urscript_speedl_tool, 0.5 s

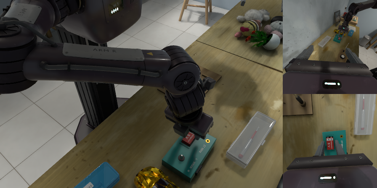R 113 556 386, 20 95 24, 78 0 -62, 34. L 366 349 715, -29 39 -87, -95 -7 29, 110. Base. Camera 619, -3 72 70, 100 5 0

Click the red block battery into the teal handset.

speedl(in_tool([0.002, 0.004, 0.004, 0.01, -0.54, 0.00]), a=5) # right
rq_move(255) # right
speedl(in_tool([-0.001, -0.001, -0.001, 0.00, 0.00, 0.00]), a=5) # left
rq_move(0) # left
set_base([0.000, 0.000, 0.000])
